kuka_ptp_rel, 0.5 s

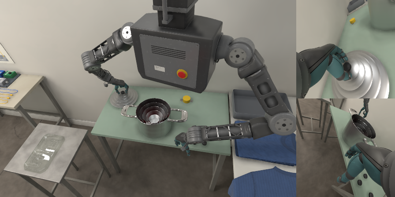R joints -17 48 -105 115 -53 -57 58, -142 -95 151, -7 -15 -99, 46 87 -17, 79, tips 15 0 124, 21 93 125, 4 94 126, -12 94 122. L joints -38 56 -4 65 -45 46 60, 181 564 82, -1 -2 -100, -69 73 -1, 47, tips 15 -16 124, 24 -78 125, 6 -78 125, -10 -40 65. Torso joints 622. Base. Camera -692 -292 1171, 58 40 -71, 47 -87 -11

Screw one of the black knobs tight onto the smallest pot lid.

R: GRIP(78.6)
L: PTP_REL {A1 -13.38, A2 -6.40, A3 5.06, A4 21.16, A5 19.45, A6 -50.85, A7 27.09}
L: GRIP(46.8)
